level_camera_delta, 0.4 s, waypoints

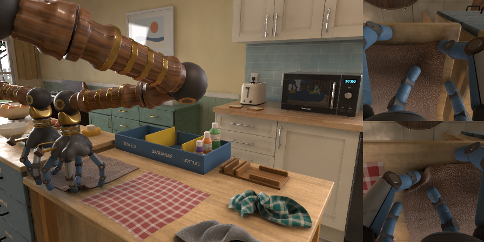R -366 416 837, 1 100 -2, -13 2 99, 24, tips 0 -21 183, 82 0 179, 0 22 179, -82 0 179. L -521 417 948, -1 100 0, -99 -1 -13, 51, tips 0 49 181, 82 0 179, 0 -22 179, -82 0 179. Base. Camera 437, 0 23 97, 100 0 0

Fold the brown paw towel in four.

R500507502502500500499t500501500i499500501m500500500r500500500 L502506501500500499485t500482501i500500500m500500501r500500500 B500500500
